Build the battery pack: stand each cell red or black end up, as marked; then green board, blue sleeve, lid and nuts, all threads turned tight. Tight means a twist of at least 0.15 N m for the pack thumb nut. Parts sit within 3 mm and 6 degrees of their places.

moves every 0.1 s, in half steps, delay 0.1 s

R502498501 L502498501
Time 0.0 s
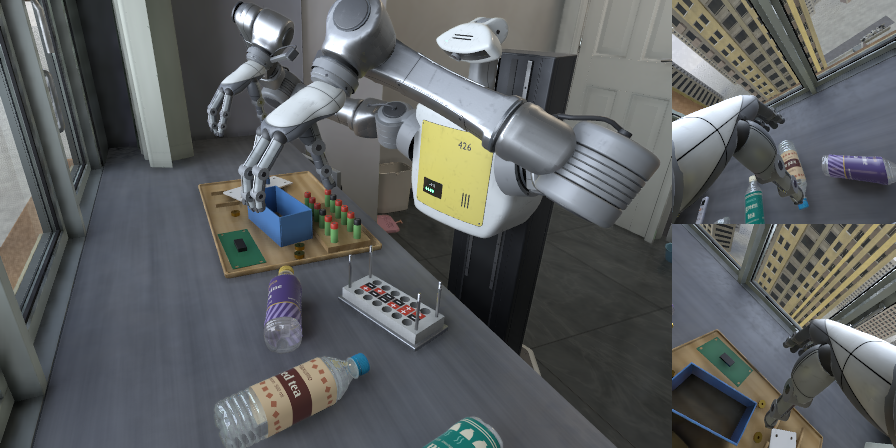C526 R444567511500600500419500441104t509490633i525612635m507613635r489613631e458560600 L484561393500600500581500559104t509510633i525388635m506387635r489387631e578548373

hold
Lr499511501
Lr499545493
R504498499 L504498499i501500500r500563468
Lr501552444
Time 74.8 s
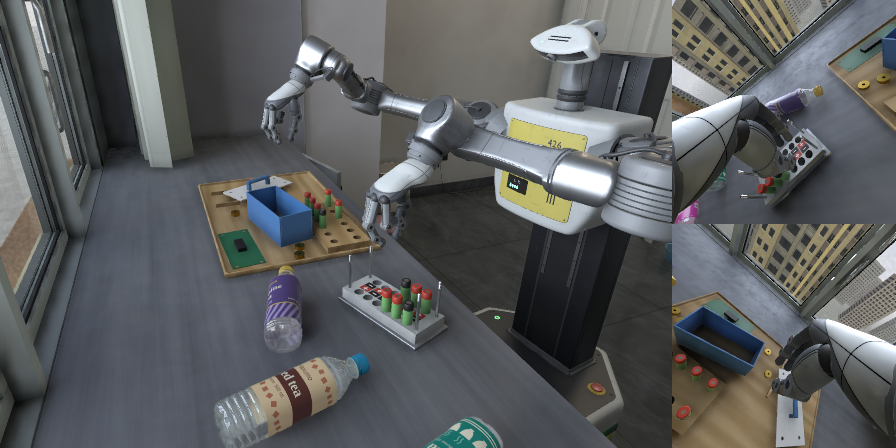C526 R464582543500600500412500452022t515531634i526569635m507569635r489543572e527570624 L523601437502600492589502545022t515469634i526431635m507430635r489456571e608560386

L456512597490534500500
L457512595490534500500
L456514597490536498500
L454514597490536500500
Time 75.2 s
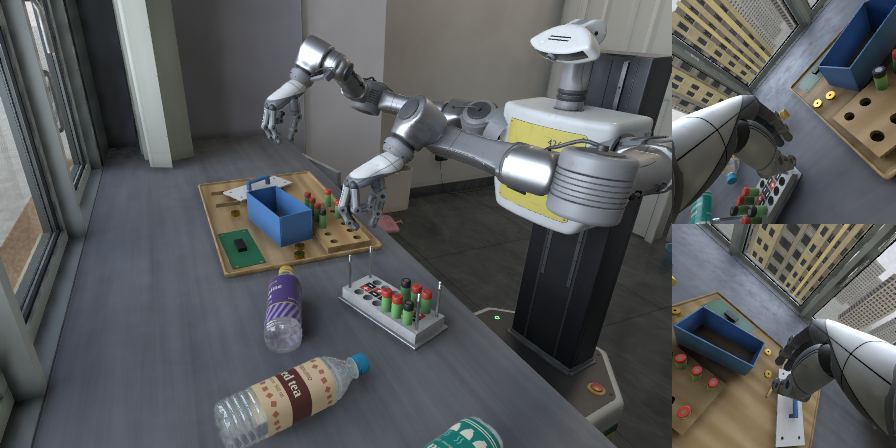C526 R464582543500600500412500452022t515531634i526569635m507569635r489543572e527570624 L513604458500599484598503521022t515469634i526431635m507430635r489456571e593561397

L454514597492536500500e446504565
L457512595492536500500
L457512595492536500500
L455512595490536500500
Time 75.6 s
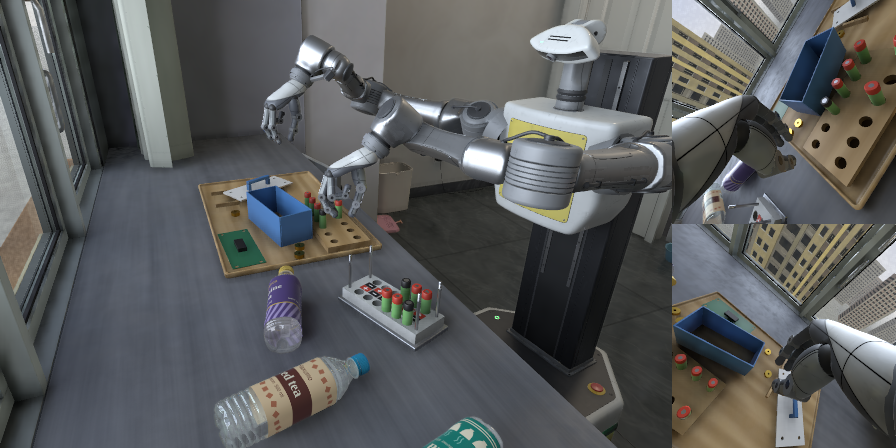C526 R464582543500600500412500452022t515531634i526569635m507569635r489543572e527570624 L502607479497597477600502494022t515469634i526431635m507430635r489456571e581561412

L455516593490534500500
L464524581494530501500e466512567
L474534560496524501500
L486536532498514502500
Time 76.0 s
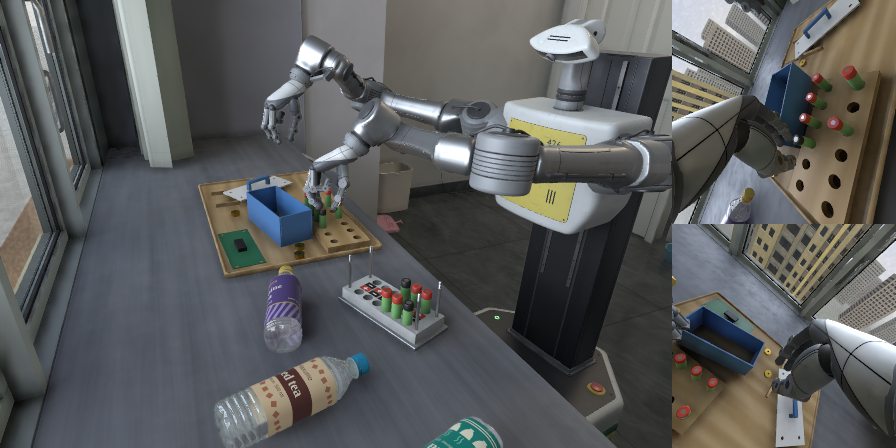C526 R464582543500600500412500452022t515531634i526569635m507569635r489543572e527570624 L493611497492595471596499471022t515469634i526431635m507430635r489456571e572562428

L496534509
L502522498
hold
L502498498
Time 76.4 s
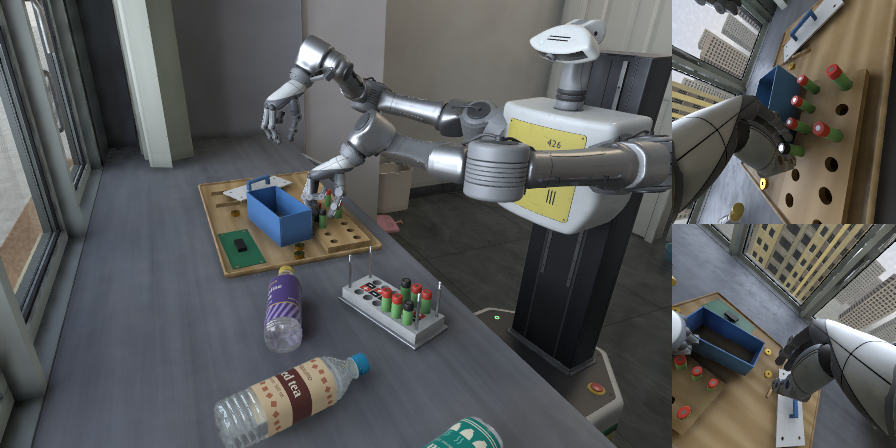C526 R464582543500600500412500452022t515531634i526569635m507569635r489543572e527570624 L492618500490595471595500467022t515469634i525431635m507430635r489456571e570567431

hold
hold
Lt500499500i500502500m500501500
Lt501495500i500505500m500505500
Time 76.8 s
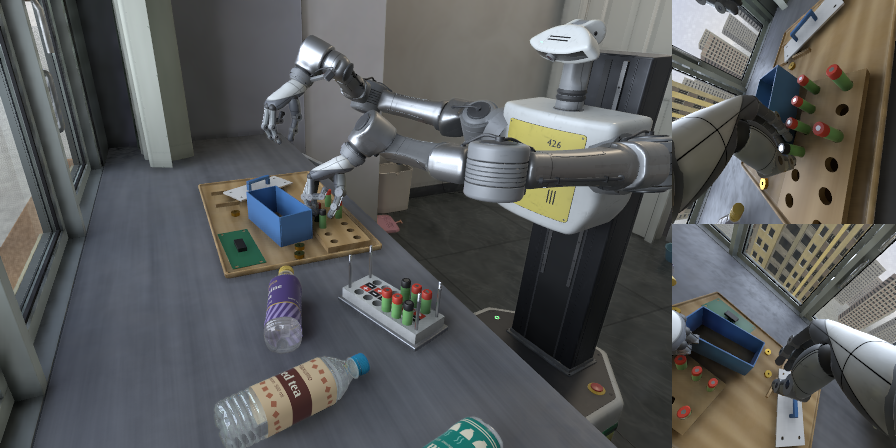C526 R464582543500600500412500452022t515531634i526569635m507569635r489543572e527570624 L492618500490595471595500468021t515468634i525431635m507431635r489456571e570567431

Li500505500
Lt501496500i500505500m500505500
Lt501496500i500505500m500505500
Lt500501500i500506500m500499500
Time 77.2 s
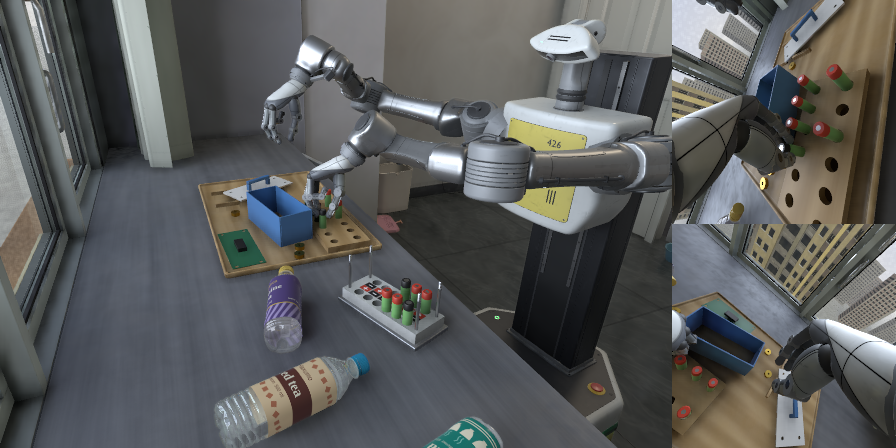C526 R464582543500600500412500452022t515531634i526569635m507569635r489543572e527570624 L492617500490595471595500468013t516465634i526436636m507435636r489456571e570567431

Lt500496499i500501499m500501499
Lt501491497i499502498m500503498r500500498
L502494498t501490497r500500497
L502478498t501492498i499503499r500500497
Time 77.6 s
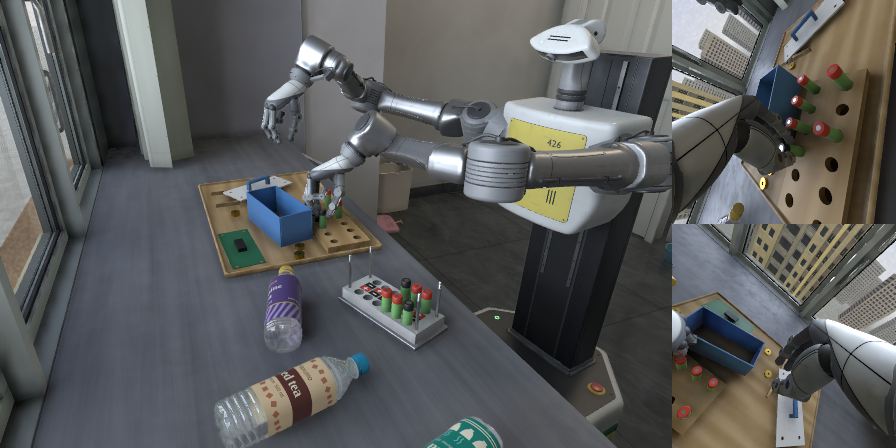C526 R464582543500600500412500452022t515531634i526569635m507569635r489543572e527570624 L492618500490595471595500468011t516463634i526437635m507435635r489456570e570567431

L503456496t500493498i499504499m499505498r500500497
L507436485500494500500t500493498r500500497
L515426466500488500500t500493498r500500497
L523438437500478500500t500492498i499504499r500500497e521460467
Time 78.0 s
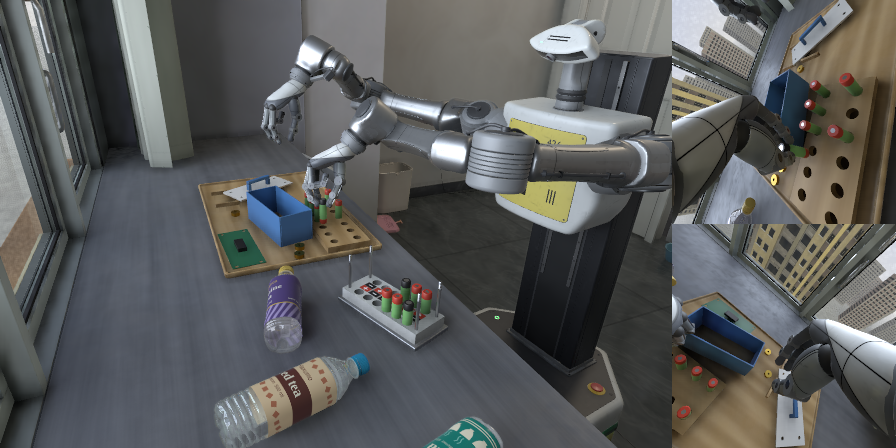C526 R464582543500600500412500452022t515531634i526569635m507569635r489543572e527570624 L493606496491595471596500472010t516463634i525437635m506436635r489456566e572560429

L527460414500468500500t501491497i499505498m500505498r500499497e525472456
L532474402500464500500t501489497r500499497e528480451
L532478400500464500500t500489497e530486449
L532480400498464498500t500490497r500499498e532484453
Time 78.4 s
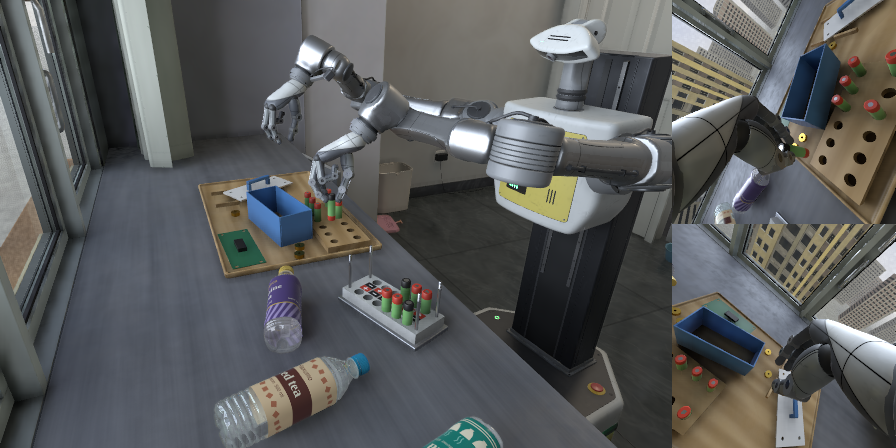C526 R464582543500600500412500452022t515531634i526569635m507569635r489543572e527570624 L498599479497595470600501492010t516463634i525438635m506436635r489455562e577556421

L532480398498464498500t500490497m500506498
L532480398498464500500t500490497r500499499
L534480399498464500500t500490497r499499499
L532480398500462500500t500490497
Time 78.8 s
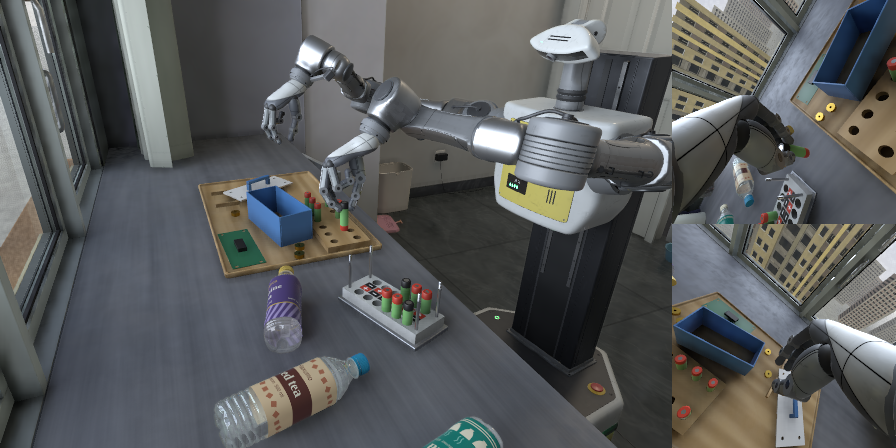C526 R464582543500600500412500452022t515531634i526569635m507569635r489543572e527570624 L505595458505595470598501518010t516463634i525438635m507436635r489454561e584553410

L532480398500462498500t500490497r500499500e536486462
L532480398498464498500t500490497
L532478398498464500500t500490497
L532486400498464500500t500490497
